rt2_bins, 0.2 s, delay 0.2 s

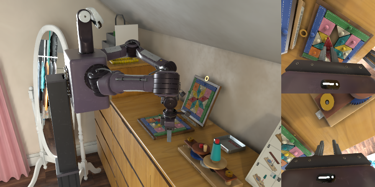R 400 -230 1094, 0 2 -100, -48 -88 -2, 29. L 518 -5 1115, 0 0 -100, -92 -38 0, 14. Base. Camera -130 -1228 1759, 33 88 -35, 93 -36 -2

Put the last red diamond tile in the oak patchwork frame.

0 128 128 128 128 128 128 189 126 120 116 127 128 124 255 128 128 128
